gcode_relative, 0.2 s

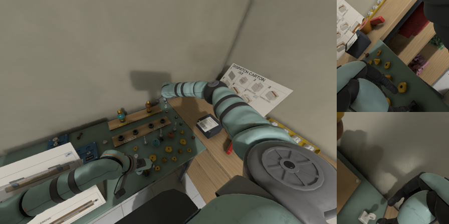R 671 -363 64, -3 -20 -98, 99 -17 1, 14, tips 13 21 104, 13 58 105, 6 37 62. L 293 -62 61, 0 0 -100, 4 100 0, 14, tips 13 -21 104, 13 -58 105, 6 -37 62. Base. Head -30 41. Camera 121 -43 613, 58 -38 -72, -49 -87 5

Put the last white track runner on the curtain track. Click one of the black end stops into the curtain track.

T1 G91 G1 X0.7 Y-1.2 Z-2.0 A-0.1 B0.1 C0.1 S13.9
T2 G91 G1 X0.0 Y0.0 Z0.0 A0.0 B0.0 C0.0 S13.5
